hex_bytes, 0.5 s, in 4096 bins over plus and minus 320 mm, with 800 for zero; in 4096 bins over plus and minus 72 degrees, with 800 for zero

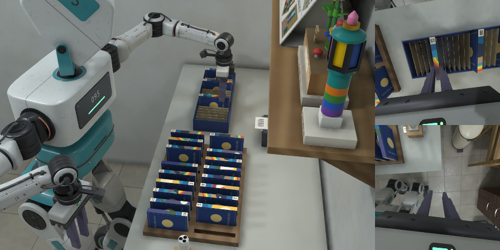R -310 1010 785, 0 100 0, -36 0 -93, 32. L 132 1087 1569, 0 100 0, 16 0 99, 14. Base. Camera 1191, -1 62 79, 100 1 0

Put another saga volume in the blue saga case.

800800800800800800BFC80180182C800800800C5B800800800
